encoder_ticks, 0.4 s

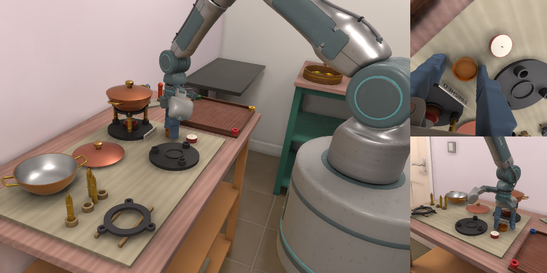R joints 10 55 89 4 40 -62, 618 -89 28, -6 5 -100, -76 64 8, 63. Torso joints 252. Camera 11 726 550, 45 -77 -46, -84 -54 8
2158,2675,3057,2092,2504,1339,63,252

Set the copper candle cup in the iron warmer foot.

2159,2677,3054,2096,2509,1335,23,252
